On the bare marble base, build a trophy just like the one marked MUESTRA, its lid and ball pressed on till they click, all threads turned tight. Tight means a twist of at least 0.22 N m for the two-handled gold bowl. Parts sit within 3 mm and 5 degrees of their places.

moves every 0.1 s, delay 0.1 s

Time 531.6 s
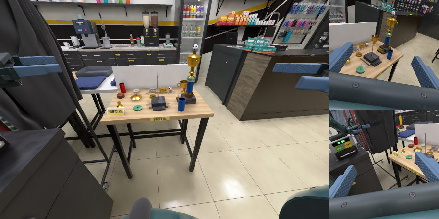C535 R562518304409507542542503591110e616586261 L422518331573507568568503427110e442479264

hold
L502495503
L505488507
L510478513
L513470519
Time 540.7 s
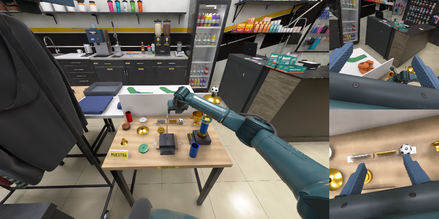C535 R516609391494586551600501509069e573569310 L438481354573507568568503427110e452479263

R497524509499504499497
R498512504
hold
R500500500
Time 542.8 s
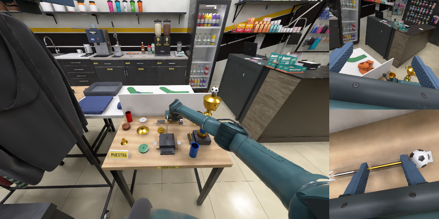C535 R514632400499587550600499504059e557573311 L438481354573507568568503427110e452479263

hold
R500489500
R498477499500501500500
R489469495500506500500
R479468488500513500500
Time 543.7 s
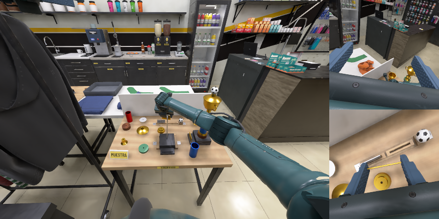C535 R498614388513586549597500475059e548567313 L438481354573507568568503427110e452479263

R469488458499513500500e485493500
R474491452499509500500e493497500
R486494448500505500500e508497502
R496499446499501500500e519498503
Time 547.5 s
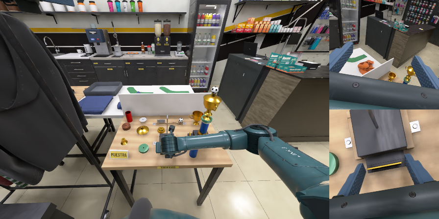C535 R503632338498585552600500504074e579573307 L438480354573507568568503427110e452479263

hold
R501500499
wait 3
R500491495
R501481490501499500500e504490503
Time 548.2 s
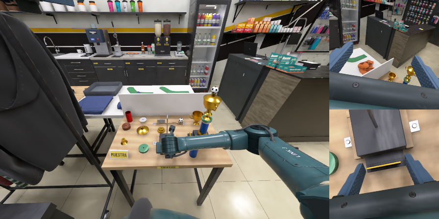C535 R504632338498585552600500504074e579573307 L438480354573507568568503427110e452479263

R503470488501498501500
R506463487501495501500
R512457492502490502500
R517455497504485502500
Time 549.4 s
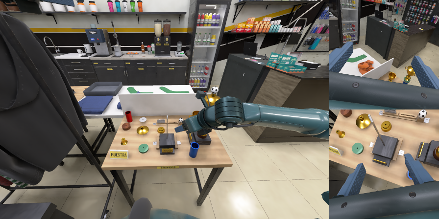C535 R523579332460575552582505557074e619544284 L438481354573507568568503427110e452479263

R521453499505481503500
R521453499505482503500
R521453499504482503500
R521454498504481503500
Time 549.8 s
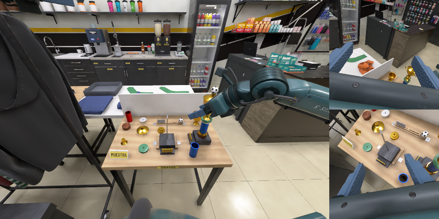C535 R532559332444570544564503577074e627541271 L438481354573507568568503427110e452479263

R521457498504482502500
R518461498504484502500
R513470498503488502500
R508481499502492502500
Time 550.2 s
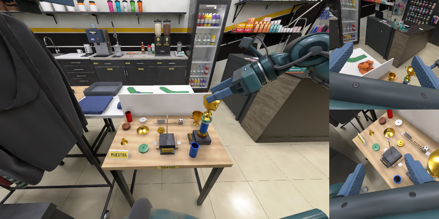C535 R540542331432566533544501590074e628539268 L438481354573507568568503427110e452479263

R504491500501496501500
hold
R500500500
hold
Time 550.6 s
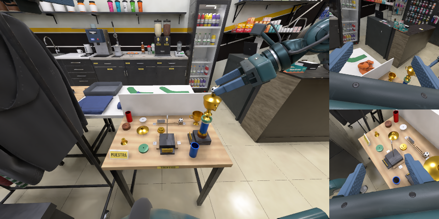C535 R542538331430565530539500592074e628539269 L438481354573507568568503427110e452479263

hold
B501497502
B505490505
B510483509
B514477513
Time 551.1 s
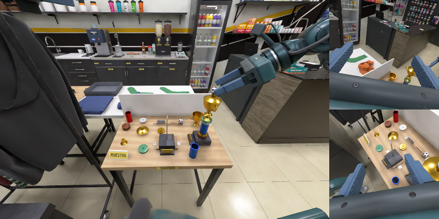C535 R542538331430565530539500592074e627539268 L438480354573507568568503427110e451479263

B517472516
B519468518
B520466519
B520466520
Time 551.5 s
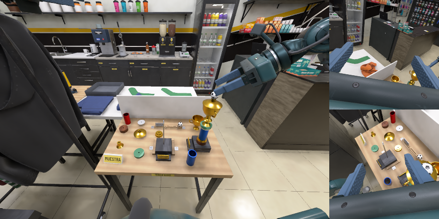C535 R542538331430565530539500592074e628539269 L438481354573507568568503427110e452479263

B520466520
B519469518
B517473515
B513478513
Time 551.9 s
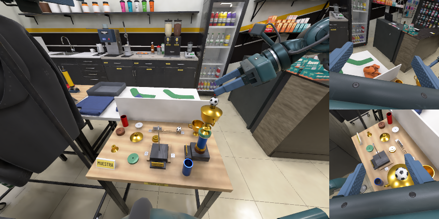C535 R542538331430565530539500592074e626539267 L438481354573507568568503427110e450479262

B509483510
B505490506
hold
hold
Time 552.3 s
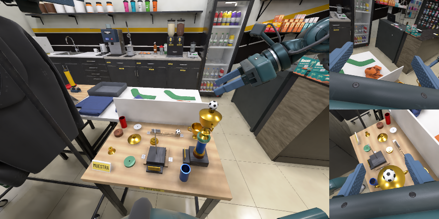C535 R542538331430565530539500592074e627539268 L438481354573507568568503427110e451479263

hold
hold
hold
L499500501
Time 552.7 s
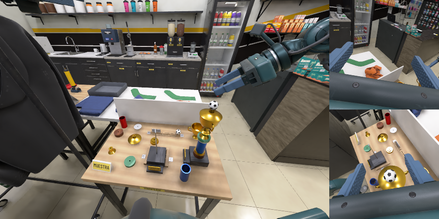C535 R542538331430565530539500592074e628539269 L438481354573507568568503427110e452479263

L495501504500498503500
L487502510500493508500
L477501518500487514500
L465500525500482521500e497504507
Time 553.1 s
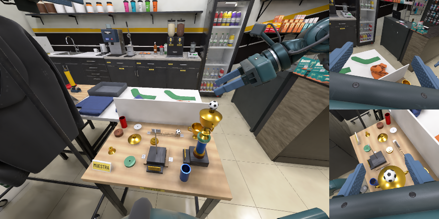C535 R542538331430565530539500592074e628539269 L433481358565515575574510434110e452480265

L453497529501477528500e495505508
L442489529503473533500e495507510
L437478527505471538500e496510512
L437466524507470543500e497510513
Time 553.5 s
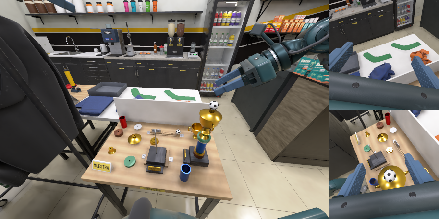C535 R542538331430565530539500592074e628539268 L413478368529532590581542459110e450482268

L445453519509471546500e498511513
L457442514511473548500e498511513
L474436510512478548500e499512512
L492435508512482546500e499511511
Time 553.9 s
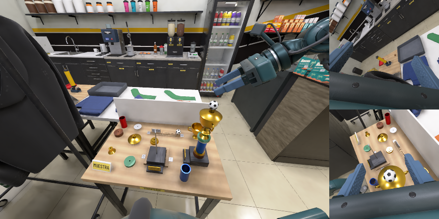C535 R542538331430565530539500592074e628539269 L392458375473520594544589494110e448486273

L508441508511486541500e499510510
L518452507510491534500
L520464506508494527500
L516477504505497518500
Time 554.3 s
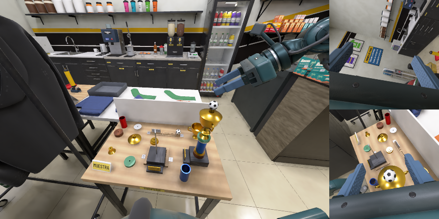C535 R542538331430565530539500592074e628539268 L396435378455486588490599511110e447490277

L509489502503499509500
L502496500
L500499500500500501500
hold
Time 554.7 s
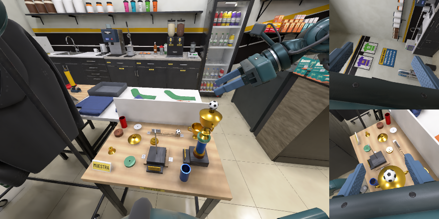C535 R542538331430565530539500592074e628539269 L399431379456477587478597514110e447491278

hold
L499500500
L496499499501498502500
L489497497501495505500
L482494494501491509500
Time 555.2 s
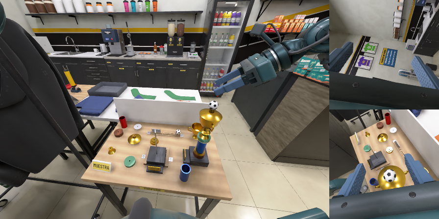C535 R542538331430565530539500592074e628539269 L399430379455477586476596514110e447492279

L475491490502488514500
L472487487502485519500
L472484485501483523500
L476482484500481528500
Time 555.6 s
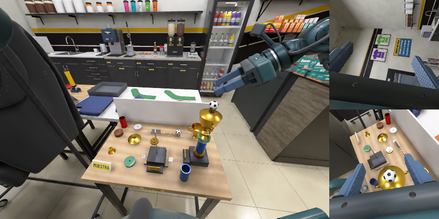C535 R542538331430565530539500592074e628539269 L389427375447465577456589510110e444494280

L481481483499480533500
L491480486497480537500
L501482490495480540500
L512489498492481543500
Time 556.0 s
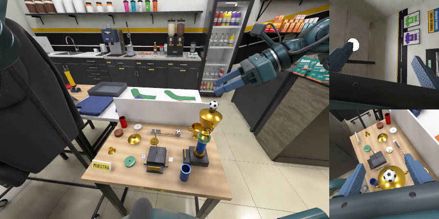C535 R542538331430565530539500592074e628539269 L382418368451439562417554486110e439500285

L523497507488482545500e489520511
L531508516484483547500e488523512
L535522527480484547500e488523511
L535536534477485547500e489522509
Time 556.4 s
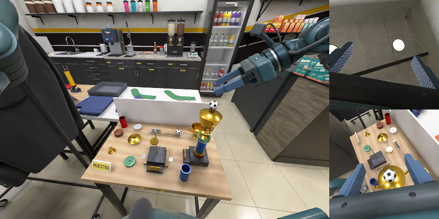C535 R542538331430565530539500592074e628539269 L390417371475428565408496461110e435506288

L533550539473487545500e489522508
L526562539471488542500e489522507
L518571537470488540500e489521507
L509576534470488537500
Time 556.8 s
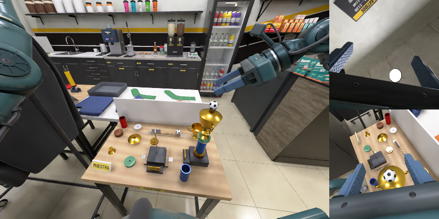C535 R542538331430565530539500592074e628539269 L403437387501451587442428461110e431516292

L502576527471489533500
L496574520472489529500
L491569514474489525500
L488561508476490521500
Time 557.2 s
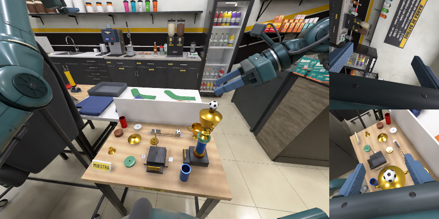C535 R542538331430565530539500592074e628539269 L405469399499494600490401493110e428524294

L487551504480492517500e492511501
L488540501484493514500e493509500
L491529499488494510500e496507500
L495519499492496506500
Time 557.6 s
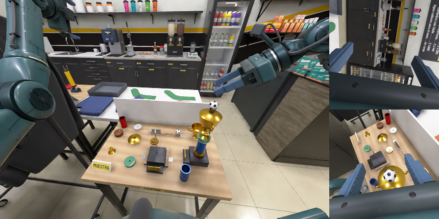C535 R542538331430565530539500592074e628539268 L399491401483521596516404524110e426530294

L498508499496499503500
L499502500499500501500
hold
hold
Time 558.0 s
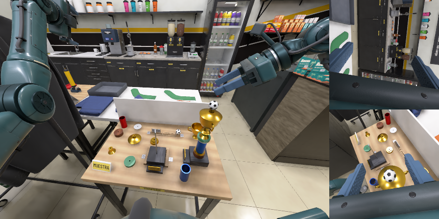C535 R542538331430565530539500592074e628539269 L398496401479527594520407531110e425531295

hold
L500500500
L498502499500499501500
L494505499499498504500
L489510500499496507500e493511499
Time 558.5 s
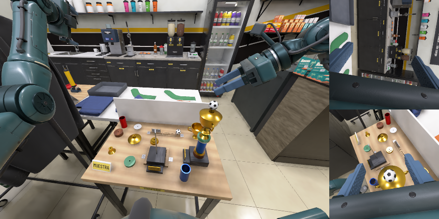C535 R542538331430565530539500592074e628539269 L397496400477527594521407532110e425531295

L487514500499495510500e490516499
L486520499498495512500e486521498
L488524500497496515500e487524497
L491530501496496518500e485527495
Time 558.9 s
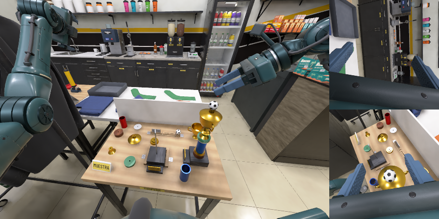C535 R542538331430565530539500592074e628539268 L392503400467525591533413536110e421538294

L497538502495497520500e482531492
L504547502494499521500e479534489
L511557503492502523500e481535488
L518568502490505523500e481536485
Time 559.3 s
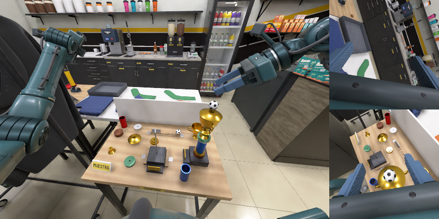C535 R542538331430565530539500592074e628539269 L392520401458521588556429543110e414550291

L525579500489507522500e481535483
L529591495487509521500e480534479
L532597489485511519500e482531478
L533602481484512517500e483529476
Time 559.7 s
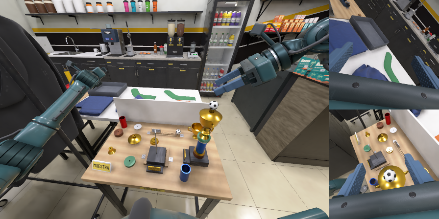C535 R542538331430565530539500592074e628539268 L403555400460523589579459546110e406565284

L533605473483513515500e484527475
L530602466483513512500e485523476
L527595461484513509500e486519477
L523584459485511507500e488515479
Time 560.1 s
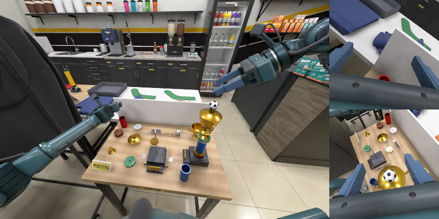C535 R542538331430565530539500592074e628539268 L416598388471537588592487536110e399576274

L518570461487509505500e491512482
L514556466489508504500e493509486
L510539474492506502500e495505490
L505522485495503501500
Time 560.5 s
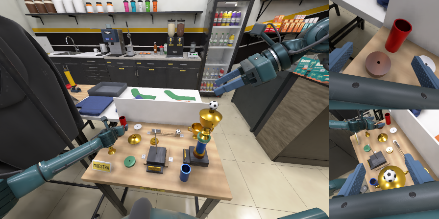C535 R542538331430565530539500592074e628539269 L423626373479550584597500525110e395582266

L502508494
hold
hold
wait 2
L498505504500500500482
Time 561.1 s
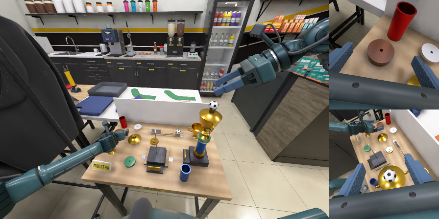C535 R542538331430565530539500592074e628539268 L424630370480552583597501523110e394583265

L495509508500500500473
L495512509
L496511508500499501484
L497510507
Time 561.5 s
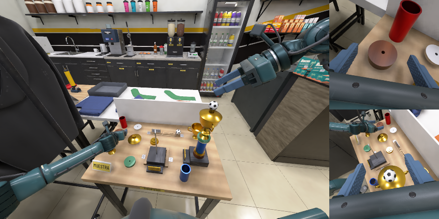C535 R542538331430565530539500592074e628539268 L422633373480552583597501524084e397584267

L498508506500500500500
L499505504
hold
hold
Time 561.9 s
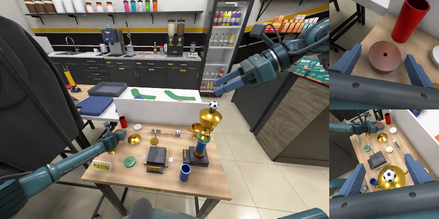C535 R542538331430565530539500592074e628539268 L422636375479552583597501524082e399585268

L500500500500500500464
hold
hold
hold
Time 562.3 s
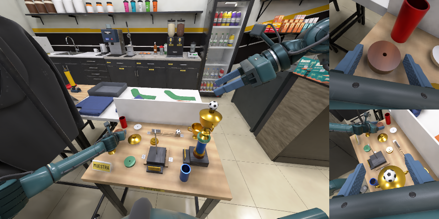C535 R542538331430565530539500592074e628539268 L422636375479552583597501524071e399585268

hold
hold
hold
hold
L501491499500501500500
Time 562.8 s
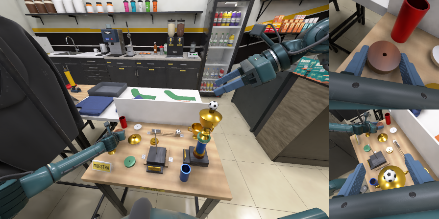C535 R542538331430565530539500592074e628539268 L422636375479552583597501524057e399585268

L503481498500503500500
L511475494500508500500
L521476488500515500500
L529478483500520500500
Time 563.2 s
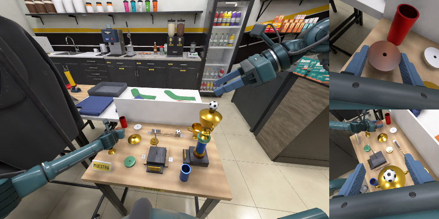C535 R542538331430565530539500592074e628539268 L424630374483552584598501519057e395582267

L532479480500523500500
L534478478500524500500
L535474477500525500500
L536470475500524500500
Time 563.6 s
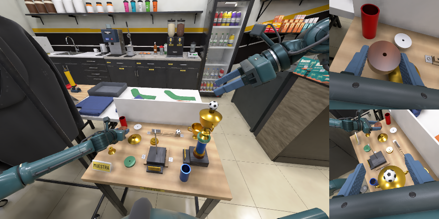C535 R542538331430565530539500592074e628539268 L437621366510553584599502488057e387575263

L537468473500524499500
L537468470500525499500
L535469469500524500500
L534469468500523500500
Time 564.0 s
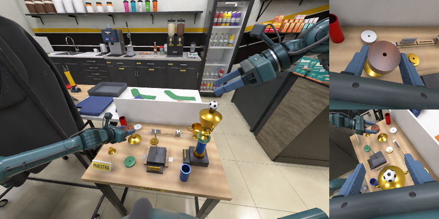C535 R542538331430565530539500592074e628539268 L454607353541553574587502451057e379558261

L534470468500521500500
L533470467500517500500
L533472466500514500500
L532472464499512500500
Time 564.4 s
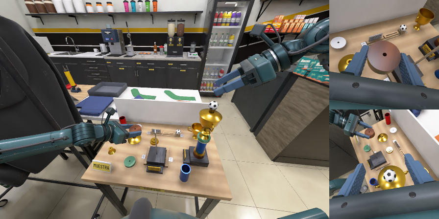C535 R542538331430565530539500592074e628539268 L466596341558553562572502431057e378548262

L531473464499510500500
L529475466500509500500
L526478470500508500500
L520482477500506500500
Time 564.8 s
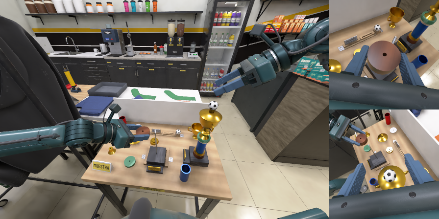C535 R542538331430565530539500592074e628539268 L479584327567553552561502421057e378540263

L513488485500504500500
L507494492
hold
hold
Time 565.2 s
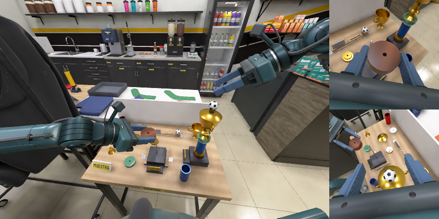C535 R542538331430565530539500592074e628539268 L485579320570553548556502417057e379538264

hold
L504501510
L507501520
L510501527
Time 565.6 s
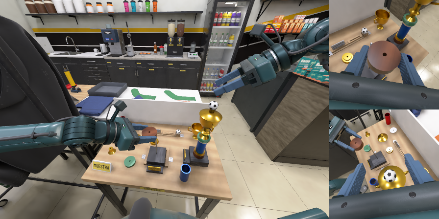C535 R542538331430565530539500592074e628539269 L487579322570553548556502417057e380538265

L510501527
L507503520
L503505511
L501506504
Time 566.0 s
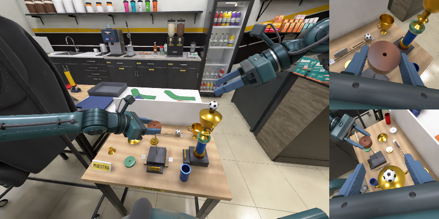C535 R542538331430565530539500592074e628539268 L490580332570553548556502417057e386536272

L500506501
L500509500
L500514500
L500524500
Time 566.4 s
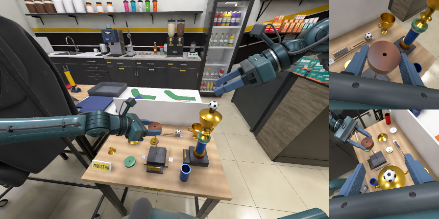C535 R542538331430565530539500592074e628539268 L490584332570553548556502417057e387538273

L500533500
L500539500
L500542500
L500542500
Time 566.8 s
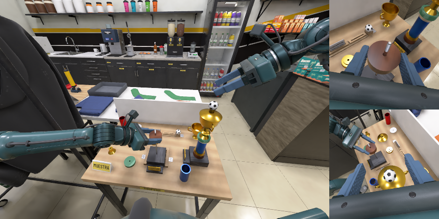C535 R542538331430565530539500592074e628539268 L490598332570553548556502417057e387548274

L499542500
L499542500
L500540500
L500534500
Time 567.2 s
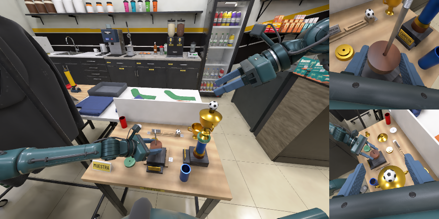C535 R542538331430565530539500592074e628539268 L490616332570553548556502417057e389560273

L500525500
L500518500e502516495
L500512500500500500516e502512496
L500506500e501506498
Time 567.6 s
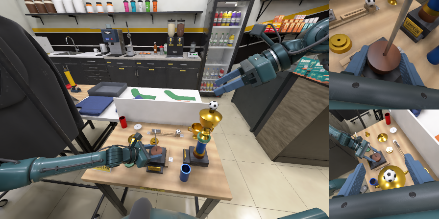C535 R542538331430565530539500592074e628539268 L490626332570554548556502417058e392570271

L500501500e500502499
hold
hold
hold
L493494496
